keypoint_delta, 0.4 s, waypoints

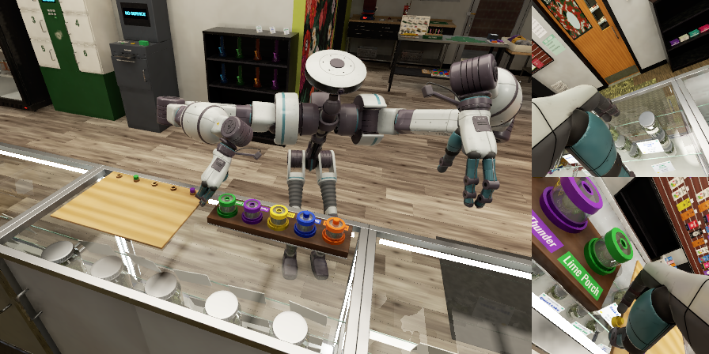R -192 655 881, -39 91 14, -33 1 -94, 15, tips 22 33 153, 23 83 155, 8 54 93. L 467 414 634, 0 100 0, -1 0 100, 119, tips 21 14 152, 30 -130 154, 6 -130 154. Base. Camera 678, 1 54 84, 100 -2 0

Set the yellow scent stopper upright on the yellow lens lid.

R500502500499500495503500505t499504500i500496500m500500499 L500500500 B500500500
